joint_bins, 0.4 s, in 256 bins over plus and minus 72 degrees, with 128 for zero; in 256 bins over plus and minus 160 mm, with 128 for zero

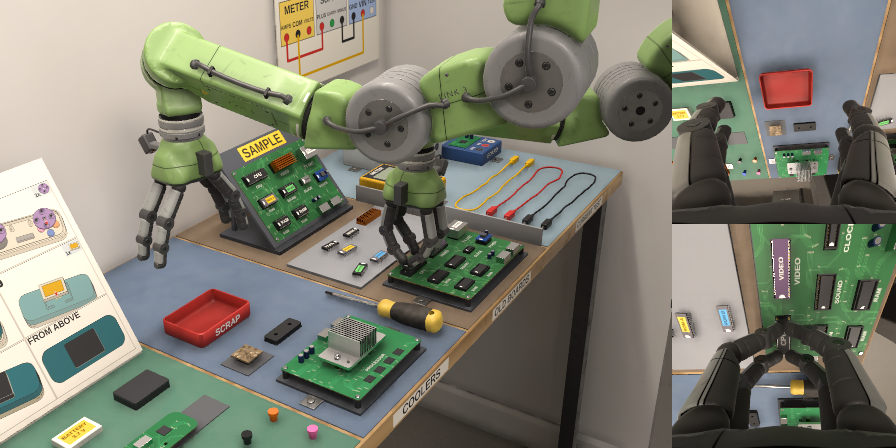R joints -37 -16 42 72 139 120 -10, 373 25 49, 0 0 -100, -99 -12 0, 0, tips 18 -7 146, 18 8 146, -18 8 146, -18 -9 146. L joints 16 1 55 48 132 131 -154, 530 330 150, 0 0 -100, 0 -100 0, 126, tips 18 74 147, 18 -74 147, -18 -74 147, -18 74 147. Torso joints 831. Base. Camera -306 954 647, 61 -67 -43, -75 -66 -3

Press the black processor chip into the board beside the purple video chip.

128 129 126 127 130 125 130 0 128 128 128 128 128 128 128 128 128 128 128 128 128 128 128 128 128 128 128 255 128 128 128 128 128 128 128 128 128 128 128 128 128 128 128 128
